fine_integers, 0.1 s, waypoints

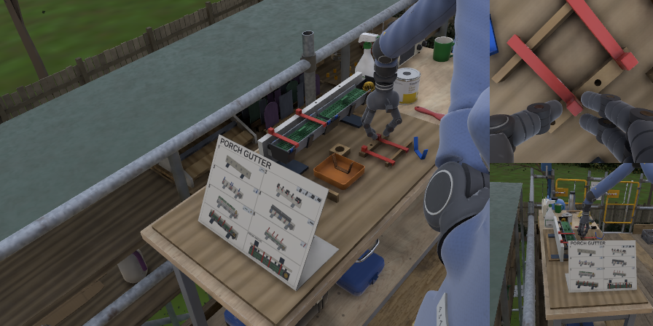R 106 -1025 65, 2 1 -100, 100 7 3, 22, tips 0 -23 176, 15 21 178, -15 22 178. Base. Camera 348 389 1050, 15 -78 -61, -99 -9 -13
10552,-102490,6515,21346,22934,422,2186,0,-2284,17576,1517,2141,17791,-1517,2162,17758,0,0,0

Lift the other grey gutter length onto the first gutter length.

10552,-102490,10515,21335,22922,428,7255,0,-5149,17605,1517,4971,17794,-1517,5012,17762,3,2,-7
